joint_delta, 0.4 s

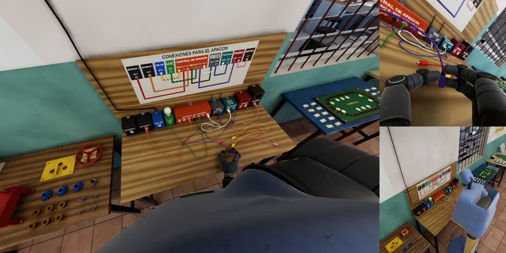R joints -30 37 -43 117 84 -8 80, 393 -425 51, 84 -52 -13, -40 -77 49, 5, tips 0 -16 158, 15 10 160, -15 13 160. Torso joints 873. Base. Head -20 54. Camera 118 -32 879, 55 -20 -81, -34 -94 0

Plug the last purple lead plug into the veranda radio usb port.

R498431546478505528500495t500510495i500492496m500491496 B500500500
